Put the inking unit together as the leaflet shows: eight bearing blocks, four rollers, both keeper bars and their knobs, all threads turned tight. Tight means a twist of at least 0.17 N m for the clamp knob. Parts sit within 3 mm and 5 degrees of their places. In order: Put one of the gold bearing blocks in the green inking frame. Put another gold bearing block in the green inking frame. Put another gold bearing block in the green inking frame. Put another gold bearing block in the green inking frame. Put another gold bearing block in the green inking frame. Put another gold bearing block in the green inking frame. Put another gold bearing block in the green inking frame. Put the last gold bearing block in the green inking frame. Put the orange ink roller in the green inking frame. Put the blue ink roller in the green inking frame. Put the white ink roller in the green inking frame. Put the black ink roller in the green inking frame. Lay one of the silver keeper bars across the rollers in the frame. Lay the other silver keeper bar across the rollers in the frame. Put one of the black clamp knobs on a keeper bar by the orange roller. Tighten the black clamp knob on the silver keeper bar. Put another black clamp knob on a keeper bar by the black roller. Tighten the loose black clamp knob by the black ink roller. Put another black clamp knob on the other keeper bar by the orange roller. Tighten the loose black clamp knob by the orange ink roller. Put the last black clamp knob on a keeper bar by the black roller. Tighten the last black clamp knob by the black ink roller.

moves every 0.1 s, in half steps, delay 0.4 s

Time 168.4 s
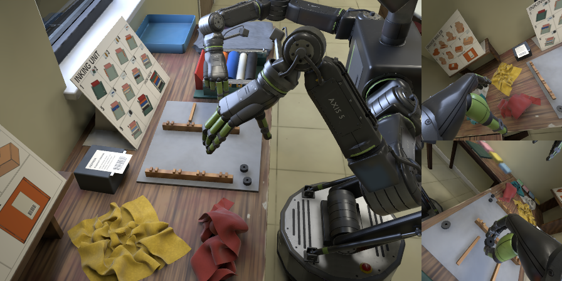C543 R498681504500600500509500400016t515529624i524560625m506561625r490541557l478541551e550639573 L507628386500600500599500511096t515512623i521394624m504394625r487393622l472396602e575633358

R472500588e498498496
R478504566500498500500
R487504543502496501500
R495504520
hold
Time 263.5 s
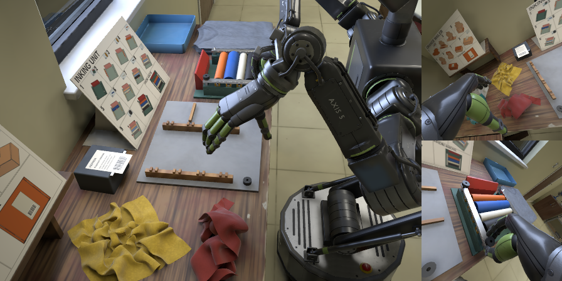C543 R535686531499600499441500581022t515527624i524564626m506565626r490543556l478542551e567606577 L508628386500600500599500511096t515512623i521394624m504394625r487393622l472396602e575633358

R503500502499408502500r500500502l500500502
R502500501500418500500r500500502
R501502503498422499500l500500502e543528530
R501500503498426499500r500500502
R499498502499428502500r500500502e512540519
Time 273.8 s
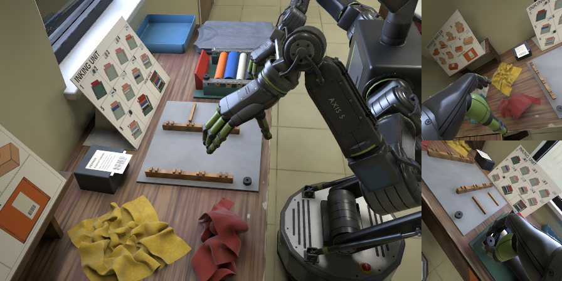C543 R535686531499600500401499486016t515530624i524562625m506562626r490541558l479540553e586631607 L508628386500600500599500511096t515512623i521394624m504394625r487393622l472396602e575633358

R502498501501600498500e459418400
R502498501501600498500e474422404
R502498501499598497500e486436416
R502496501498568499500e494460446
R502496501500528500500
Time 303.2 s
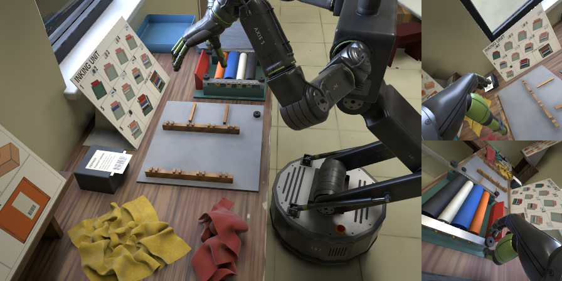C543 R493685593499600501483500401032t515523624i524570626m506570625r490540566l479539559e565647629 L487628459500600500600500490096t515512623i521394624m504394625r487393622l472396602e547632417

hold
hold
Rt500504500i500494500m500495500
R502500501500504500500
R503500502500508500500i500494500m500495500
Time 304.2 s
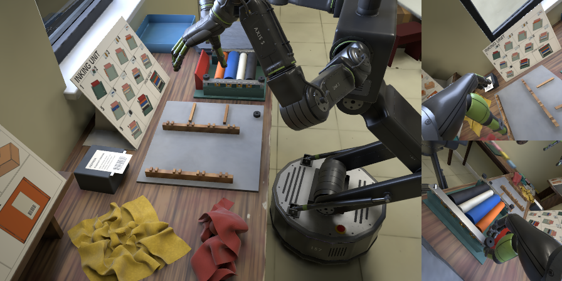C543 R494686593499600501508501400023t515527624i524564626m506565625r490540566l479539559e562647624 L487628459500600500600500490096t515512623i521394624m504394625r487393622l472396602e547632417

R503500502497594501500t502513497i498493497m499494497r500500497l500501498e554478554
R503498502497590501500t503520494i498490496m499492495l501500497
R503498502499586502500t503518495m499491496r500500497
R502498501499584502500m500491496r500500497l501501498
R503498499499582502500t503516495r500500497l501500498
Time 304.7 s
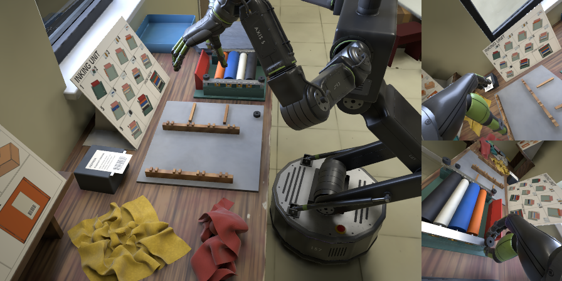C543 R493685593499600502451501413019t514527625i524561626m507562626r490540566l479539559e573647639 L487628459500600500600500490096t515512623i521394624m504394625r487393622l472396602e547632417

R503498499500584500500l500500498
R503498499500590500500r500500497l500500498
R503496499500596500500
R503496499500602500500r500501497l500501498
R502498501502606501500
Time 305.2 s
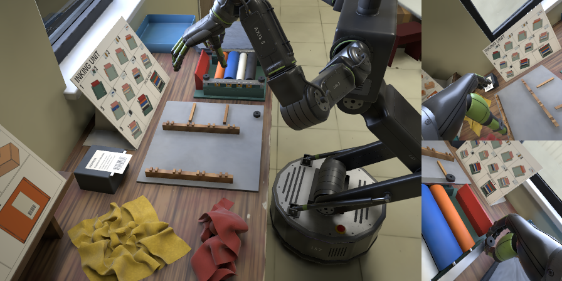C543 R493686593499600501404499474016t514530624i524560625m506562625r490540561l479540556e579637644 L487628459500600500600500490096t515512623i521394624m504394625r487393622l472396602e547632417

R503496499502606501500e442488420
R503496499500606500500m499490496r500501499l500501499
R503496499500608500500
R504498500501608498500e452500403
R503496499501606498500t503515496r499501499l500501499e460496398
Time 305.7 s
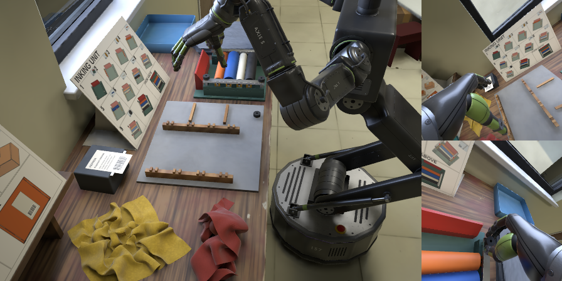C543 R493686593499600500425499566016t514530624i524561626m506563625r490541557l479540552e566632628 L487628459500600500600500490096t515512623i521394624m504394625r487393622l472396602e547632417

R503496499500582500500
R504496498500542500500
hold
hold
hold
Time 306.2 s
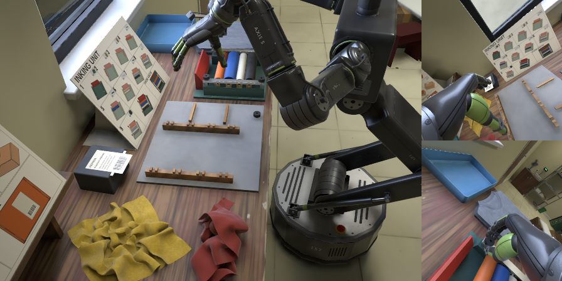C543 R493685593499600500504500600016t515530624i524561626m506562625r490542557l478541552e557632609 L487628459500600500600500490096t515512623i521394624m504394625r487393622l472396602e547632417

R504496498500496500500t501508498i499495498m500495498
R503496499500486500500t499500500i500499500m500499500e504486505
R503496499500454500500t500498500i500502500m500502500e514468527
R503496499501422498500t500496500i500504500m500504500
R503498499501404498500t500493500i500508500m500507500r500499502l500499501
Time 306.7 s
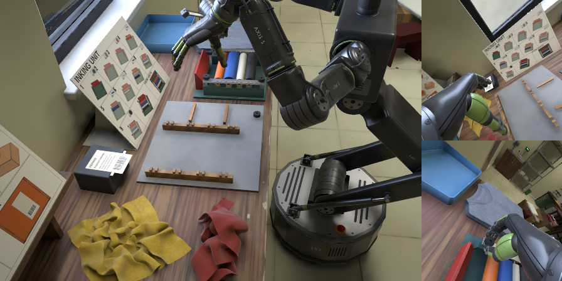C543 R493685593499600500522500598016t515530624i524561626m506562625r490542556l478542551e555633605 L487628459500600500600500490096t515512623i521394624m504394625r487393622l472396602e547632417

R503498499500400500500t500495500i499508499m500507499r501497503l501498505
R502496501500398500500i499505500r500499506l500499503
R503496502500396500500i500501500m501501500r500499504l501498505
R503498502500396500500i500499500r500500503l501499504
R504498500500396500500r500500502e554518571
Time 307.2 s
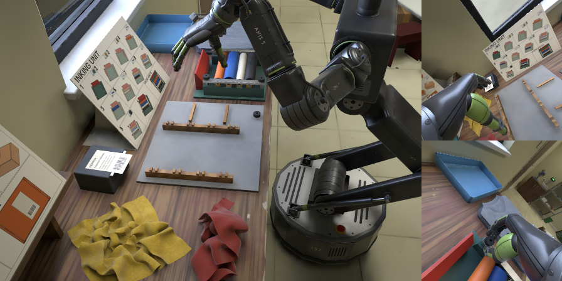C543 R493685592499600501472499596025t516526624i524566626m506566626r490542556l478542551e560628615 L487628459500600500600500490096t515512623i521394624m504394625r487393622l472396602e547632417

R503498502500402500500t500501500r500500502
R502498504500408500500r500500502l500500502
R501498503498414499500r500500502
R500498504498418499500r500500502e514532520
R500498504500418500500
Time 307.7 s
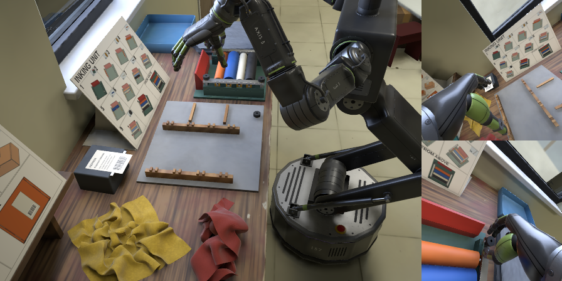C543 R494685592499600501403499523032t515523624i524570625m507570625r490540563l479539558e576631639 L487628459500600500600500490096t515512623i521394624m504394625r487393622l472396602e547632417

R501498503500418500500
R503500502500418500500e476556486
R503500502500412500500
R502500504500404500500
R502498501500404500500
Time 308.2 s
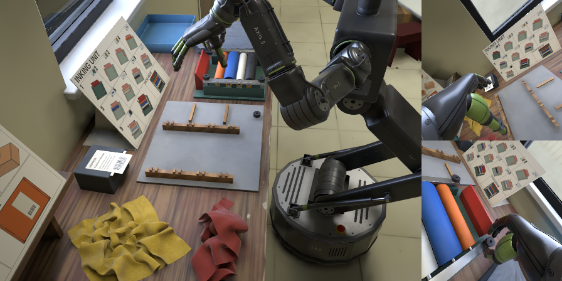C543 R493685593499600501412500453031t515524624i524570625m507570625r490540565l478539560e579637644 L487628459500600500600500490096t515512623i521394624m504394625r487393622l472396602e547632417

R502498501500408500500
R502498501502418501500
R502498501502452501500
R503498502503484499500
hold
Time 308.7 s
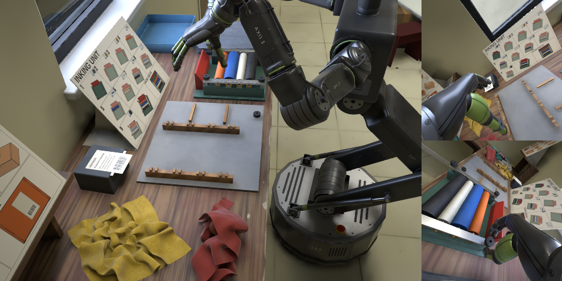C543 R494685593499600500483500401031t515524624i524570625m507570625r490540566l478539560e565648629 L487628459500600500600500490096t515512623i521394624m504394625r487393622l472396602e547632417

hold
hold
Ri500499500m500499500
Rt500505500i500495500m500495500
R502498501500504500500
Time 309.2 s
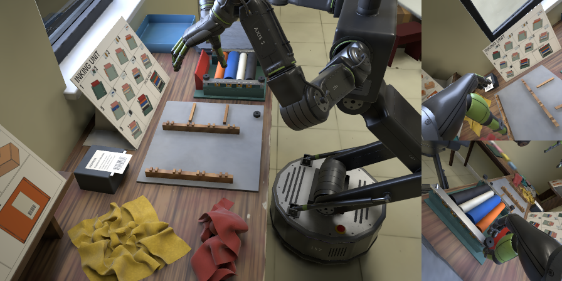C543 R494685593499600500513501401031t515524624i524570625m507570625r490540566l478539560e560647621 L487628459500600500600500490096t515512623i521394624m504394625r487393622l472396602e547632417

R502498501500508500500i500495500m500495500
R503500502499514502500t499499500i500495500m500495500
R504500500499538502500i500495500m500495500e531502550
R503498499500566500500i500495500m500495500
R503496502500586500500i500495500
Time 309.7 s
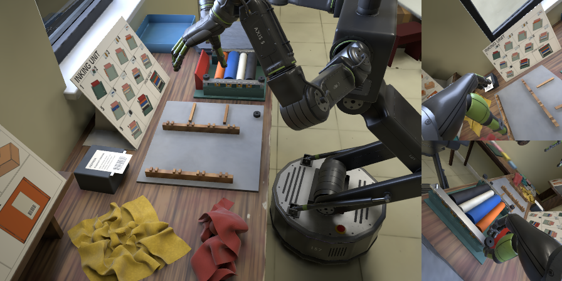C543 R493685593499600501511501401024t516527624i524566625m507567625r490540566l478539560e560646621 L487628459500600500600500490096t515512623i521394624m504394625r487393622l472396602e547632417

R503498502499596502500t501505499i500498499m499497498
R502498504498596503500t501512497i499496498m499494497r500501498l500500498e553476556
R501498503498590503500t502517495i498494497m499491495r500500497l501500497 Le500500500
R501498503499586502500t501516496i498493498m500490496e529460521
R501496503499584502500i499492498m500489496r500500497l501501497
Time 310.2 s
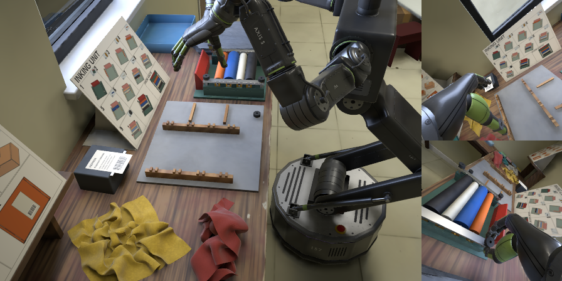C543 R493686592500600502468502405020t515526624i524560626m507562626r490540566l478539560e570647635 L487628459500600500600500490096t515512623i521394624m504394625r487393622l472396602e547632417

R501496503499582502500r500500497
R503498502499584502500i499492497l500500498
R503498502499590502500m499489495r500500497l500500498
R503498502497596501500
R503498502498602499500r500501497l500501498
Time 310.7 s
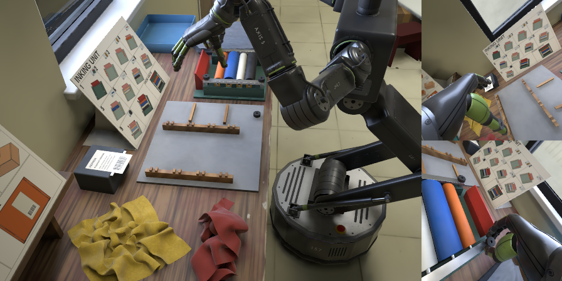C543 R493686592499600501406500467016t515530624i524559625m507563626r490540562l479540556e579637643 L487628459500600500600500490096t515512623i521394624m504394625r487393622l472396602e547632417

R503496502500606500500
R504496500500606500500t500514496l500501498e442488420
R504498500500606500500
R504498500499608497500r500501499
R504498500499608497500e453508406
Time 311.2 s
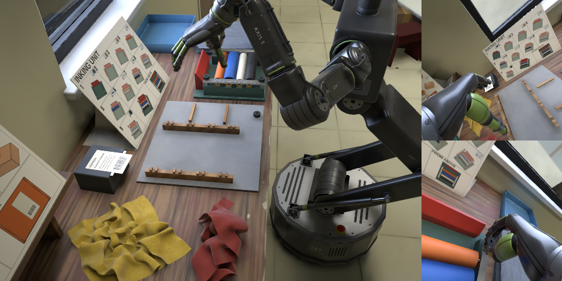C543 R493686593499600500414499551016t515530624i524560625m507563626r490541558l478540553e569632632 L487628459500600500600500490096t515512623i521394624m504394625r487393622l472396602e547632417

R505496499498606499500e461500404
R506496497500582500500r499501499l500501499
R506496497500540500500
R506496497498510499500
hold
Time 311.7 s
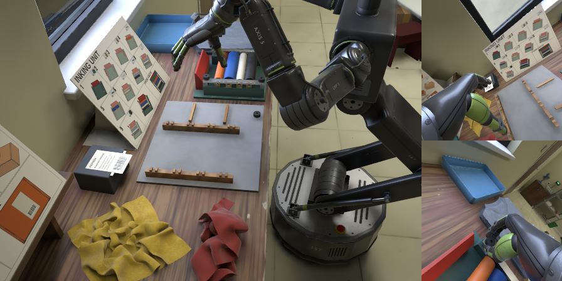C543 R493686593499600500485500599016t515530624i524559625m507563626r490542557l478541552e558633614 L487628459500600500600500490096t515512623i521394624m504394625r487393622l472396602e547632417

hold
R505496496498496499500t500507498i499496499m500494498e500492496
R505496496498486499500t499500500i500499500m500499500e505482503
R505496496499454497500t500498500i500502500m500502500e514470524
R504498498499422497500t500496500i500504500m500504500
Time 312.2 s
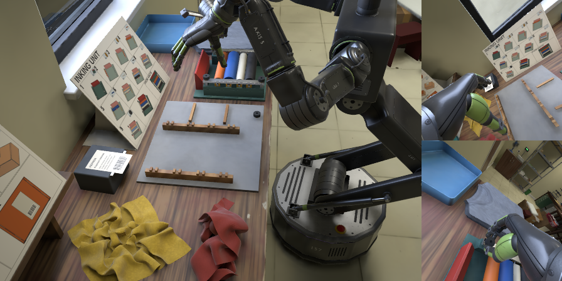C543 R493686593498600501523500597016t515530624i524559625m507563626r490542556l478542551e555634605 L487628459500600500600500490096t515512623i521394624m504394625r487393622l472396602e547632417

R504498498498402499500t499493500i500508499m500507499r500499502l500499501
R503498499498396499500t499495500i499509499m500507499r500498506l501497503
R504498500500396500500t500498500i499506500m500504499r500499505l501497504
R504498500500396500500m500500499r500499503l500499504
R504498500500396500500i500499500m500499500r500500502l500500503e554506575
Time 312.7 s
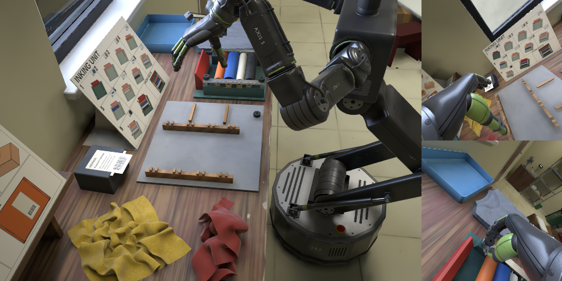C543 R493685593499600501491499600021t516528624i525563626m507565626r490542556l478542551e558629611 L487628459500600500600500490096t515512623i521394624m504394625r487393622l472396602e547632417

R504498500500396500500i500499500r500500502
R502498501500402500500r500500502l501500502
R501498503498408499500r500500502
R501498503498412499500r500500502l501500502
R502498504497416501500r500500502
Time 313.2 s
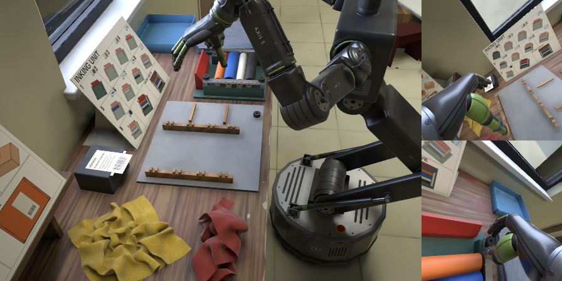C543 R493685592500600501409499541031t515524624i524570625m507570625r490540562l478540556e574629636 L487628459500600500600500490096t515512623i521394624m504394625r487393622l472396602e547632417

R503498502497420501500r500500502l500500502
R501498503500418500500
R501500503500416500500e475548483
R502500501500412500500
R503500502500406500500
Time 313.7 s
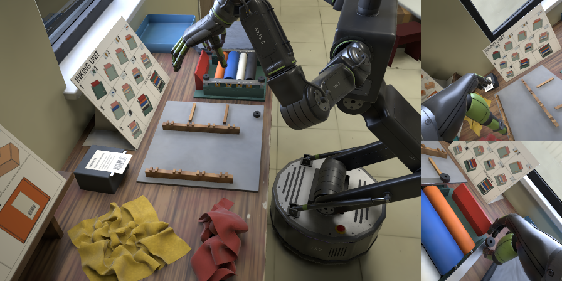C543 R494685593499600501408500460031t515524624i524570625m507570625r490540565l479539558e579638644 L487628459500600500600500490096t515512623i521394624m504394625r487393622l472396602e547632417

R502496501502404501500
R502498501502406501500
R502498501500418500500
R503500502501452498500
R503498502
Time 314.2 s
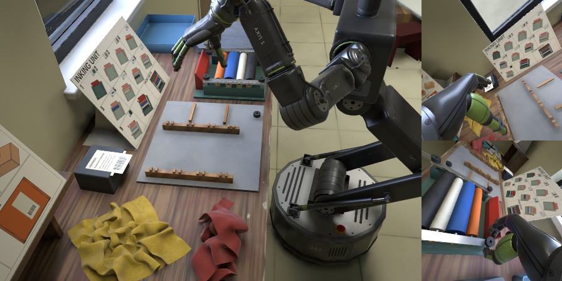C543 R494686593499600501466500406031t515524624i524570625m507570625r490540566l478539559e568647634 L487628459500600500600500490096t515512623i521394624m504394625r487393622l472396602e547633417

hold
R503498502502500501500
R502498501
Rt500504500i500496500m500495500
R502498501500502500500
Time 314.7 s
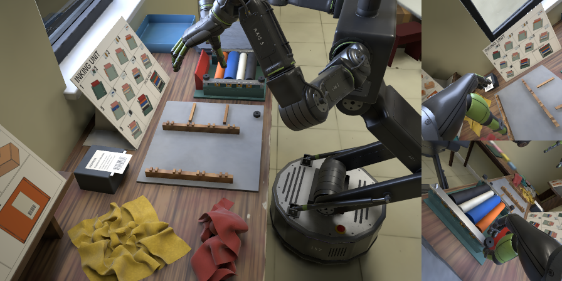C543 R493686592499600500513500401031t515524624i524570625m507570625r490540566l478539559e560647621 L487628459500600500600500490096t515512623i521394624m504394625r487393622l472396602e547633417

R502498501500504500500i500496500m500495500
R503500502500508500500t499503500i500496500m500495500
R503498502500516500500t499504500i500496500m500495500
R502498501499542502500t500499500i500496500m500495500e530502552
R503498499499568502500i500495500m499499500
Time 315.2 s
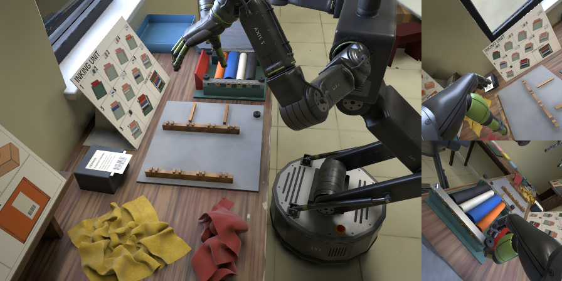C543 R493686593499600501512501401025t516527624i524567625m507566625r490540566l478539559e560647621 L487628459500600500600500490096t515512623i521394624m504394625r487393622l472396602e547633417

R504498500499588502500t501502500i500499500m499499500
R503500502499596502500t501510498i499498499m499496498r500500499l501500499e559490569
R503498502499594502500t501516496i499495498m500492497r500500497l501500497 Le496504502
R502498501497588501500t502518495i499492497m500490496e538466534
R503498499497584501500t502516495r500500497
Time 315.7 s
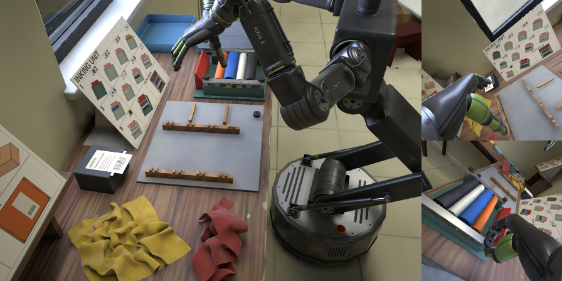C543 R493686593499600501474501403021t515526624i524561626m506562626r490540566l478539559e570647636 L487628459500600500600500490096t515512623i521394624m504394625r487393622l472396602e547632417

R503496499499582502500m499490496r500500497l501500498
R503496499499584502500l501501498
R503496499499586502500r500500497l500500498
R503496499499590502500r500501497l500500498
R503496499497596501500
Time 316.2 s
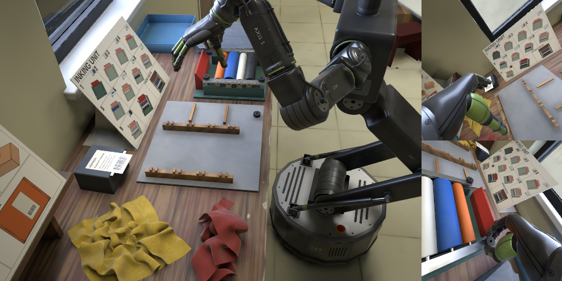C543 R493686593500600501411500454016t515530624i524561625m506562626r490540562l479539557e579639644 L487628459500600500600500490096t515512623i521394624m504394625r487393622l472396602e547633417

R501496498498602499500t502515496r500501497l500501498
R501496498500606500500
R503496499500608500500e440492419
R503496499500608500500r500501499l500501499
R503496499501606498500e448504410
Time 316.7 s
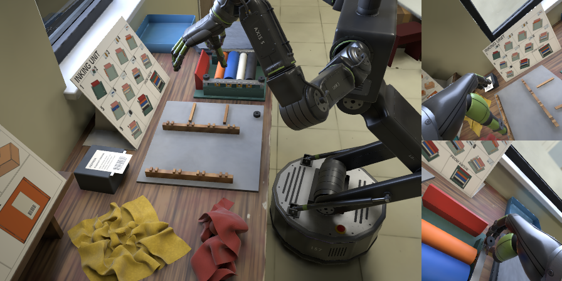C543 R493686593499600500403499526016t515530624i524561625m505562626r490541559l479540554e575633639 L487628459500600500600500490096t515512623i521394624m504394625r487393622l472396602e547633417

R503498499499606497500e452502403
R503498499499606497500e460500398
R504496498500580500500
R504496498500538500500
Rm500489495r499501499l500500499
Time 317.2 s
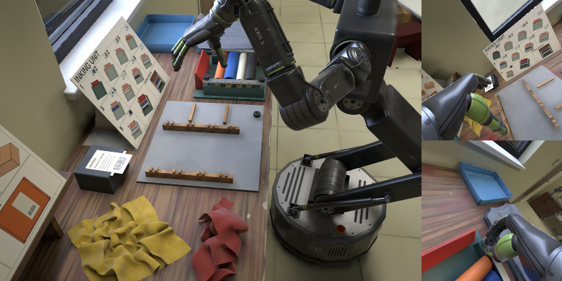C543 R493686593498600500467499594016t514530624i524561625m505562626r490542557l478541552e561632619 L487628459500600500600500490096t515512623i521394624m504394625r487393622l472396602e547633417

hold
hold
R504496498498498499500t501507498i499496499m500495498
R504496498500494500500t499500500i500501500m500501500r501499501l500500501
R503496499500470500500t500497500i500502500m500502500e508474514
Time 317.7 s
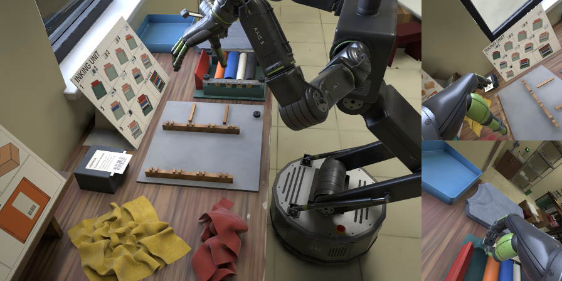C543 R493686593498600501522500598016t514530624i524561625m505562626r490542556l478542551e555633604 L487628459500600500600500490096t515512623i521394624m504394625r487393622l472396602e547633417

R503498499501434498500t500495500i500504500m500504500
R504498500501410498500t500493500i500506500m500507500r500499502l501499502
R504498500498400499500t500495500i499507500m500507499r500497503l501499503
R502498501498398499500t500498500i499504500m501504499r500499506l501498505
R502498501500396500500m501500499r500499504l500499503
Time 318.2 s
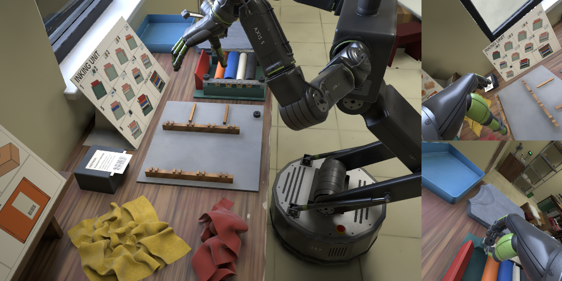C543 R493686593498600501513499599019t515529624i524563625m506565626r490542556l478542551e556631606 L487628459500600500600500490096t515512623i521394624m504394625r487393622l472396602e547633417

R504498500500396500500r500500503l500500503
R504498500500396500500m500499500r500500502l500500502e553514572
R503498502500400500500r500500502
R502498504500406500500r500500502l500500502
R502500504498412499500r500500502
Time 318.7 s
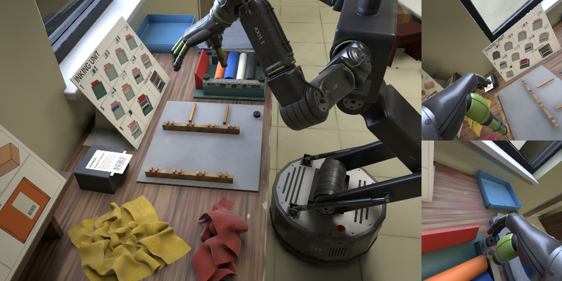C543 R493686592499600501423499563032t515523624i523570625m506571625r490540562l478540556e570628631 L487628459500600500600500490096t515512623i521394624m504394625r487393622l472396602e547633417

R501498503498416499500l501500501e519526523
R501498503497418501500l501499501
R501498503499418502500
R501498503500418500500e482556492
R501498503501414498500
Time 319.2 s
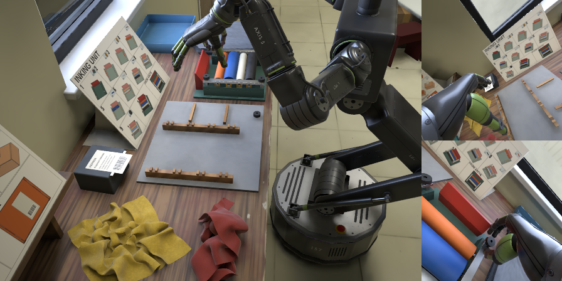C543 R494686592500600502401500488031t515524624i523570625m506570625r490540565l478540559e579633642 L487628459500600500600500490096t515512623i521394624m504394625r487393622l472396602e547633417

R503500502501408498500
R502498501500404500500
R502500501500406500500
R502498501502410501500
R503498502502438501500
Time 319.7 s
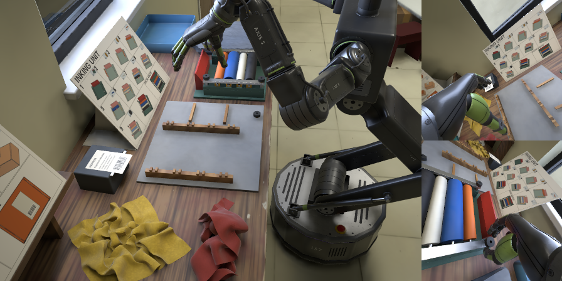C543 R493686593500600501444501417031t515524624i523570625m506570625r491540566l479539560e573646639 L487628459500600500600500490096t515512623i521394624m504394625r487393622l472396602e547633417

R504498500502474501500
R505498503503494499500
hold
hold
R502498501500502500500t500502500i500498500m500498500
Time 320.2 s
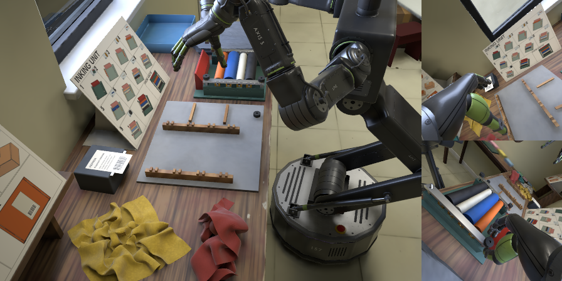C543 R493686592499600500512500401031t515524624i523570625m506570625r491540566l479539560e561647622 L487628459500600500600500490096t515512623i521394624m504394625r487393622l472396602e547633417

R502498501500504500500t500504500i500496500m500495500
R501498503500506500500i500496500
R502498501499514502500t500504500i500496500m500495500
R502498501499540502500t500504500i500496500m500495500e533502551
R503498502500566500500t500499500i500496500
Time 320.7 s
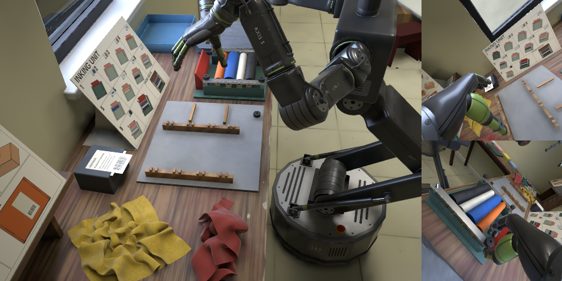C543 R494686593499600501512501401030t515524624i523569625m506569625r491540566l479539560e560647622 L487628459500600500600500490096t515512623i521394624m504394625r487393622l472396602e547633417

R504498500500586500500i500496500m500495500
R504500500499596502500i500495500m500500499
R502498501498594503500t501506499i500498499m500498499e556468555
R502498501498588503500t501513497i499496498m500495497r500501498l500500498
R502498501497586501500t502519495i499494497m499491497r500500497
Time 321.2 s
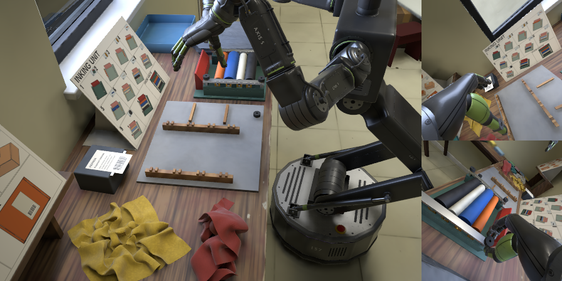C543 R493686593499600502476501403021t514527624i523563625m506563625r491540566l479539560e570647635 L487628459500600500600500490096t515512623i521394624m504394625r487393622l472396602e547633417

R502496501497584501500l501500497e517454507
R502496501499582502500t502516496r499500497l501501497e502442489
R503496499499584502500t502515496i499493498r500500497
R503496499497588501500r500500497l500500498
R502498501497592501500m500491496r500500497l500500498e465468457
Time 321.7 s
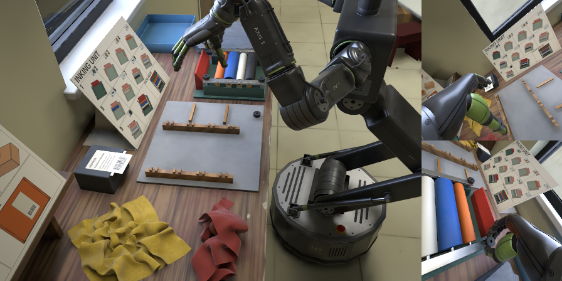C543 R493686593499600501416500446017t514529624i523561625m506563625r491540564l479539558e579640644 L487628459500600500600500490096t515512623i521394624m504394625r487393622l472396602e547633417

R502498501500598500500
R502498501500604500500r500501497l500501498e445476427
R502498501500608500500
R503496499498608499500
R503496499498608499500r499501499l500501498e445510411
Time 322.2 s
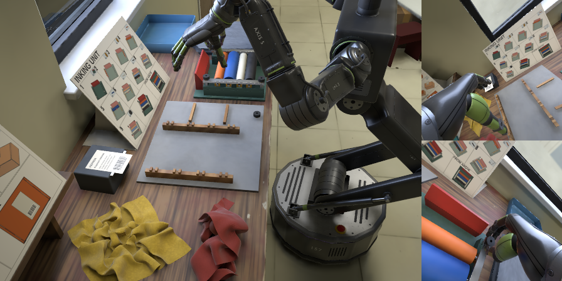C543 R493686593499600500403499522016t515530624i524561625m506563625r491540560l479539555e576628638 L487628459500600500600500490096t515512623i521394624m504394625r487393622l472396602e547633417

R503498499498608499500
R503496499500606500500
R503496499498586499500r500502499l500501499
R504498498498546499500
hold
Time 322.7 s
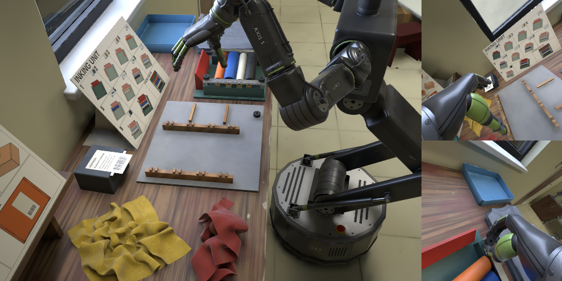C543 R493686593498600500473499596016t515530624i524561625m506562625r490541557l478541552e559627613 L487628459500600500600500490096t515512623i521394624m504394625r487393622l472396602e547632417

R505496499
hold
hold
R504496498498498499500t501508498i499496499m500495498
R503496499500488500500t500501500i500499500m500499500
